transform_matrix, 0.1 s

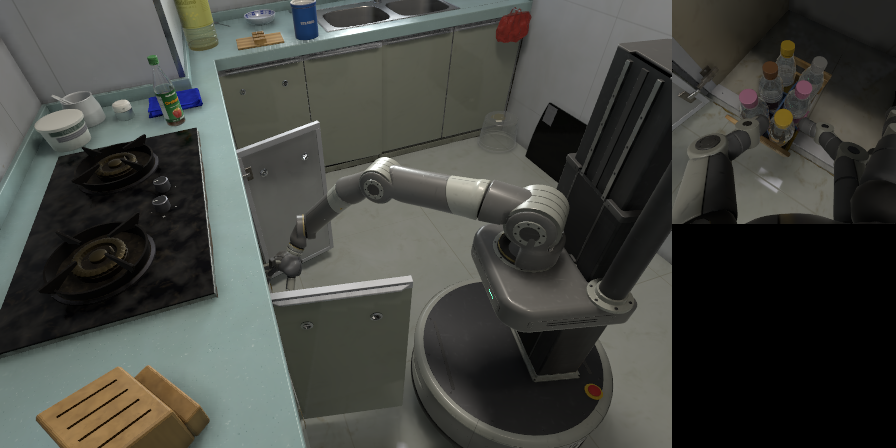R 768 -239 336, 53 45 -72, 67 -74 2, 39, tips 0 -32 176, 30 125 157, 0 30 178, -30 125 157. Base. Camera 508 660 1480, 1 -74 -68, -100 6 -8
matrix: 0.524 0.668 0.528 0.768 0.493 -0.743 0.452 -0.239 0.695 0.024 -0.719 0.336; gripper: 0.039; thumb: 0.000 -0.032 0.176; index: 0.030 0.125 0.157; middle: 0.000 0.030 0.178; ring: -0.030 0.125 0.157
base: 0.000 0.000 0.000

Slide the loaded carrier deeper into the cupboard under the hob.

matrix: 0.527 0.670 0.523 0.756 0.496 -0.742 0.450 -0.242 0.690 0.022 -0.724 0.364; gripper: 0.062; thumb: 0.000 -0.043 0.176; index: 0.030 0.124 0.157; middle: 0.000 0.041 0.178; ring: -0.030 0.124 0.157
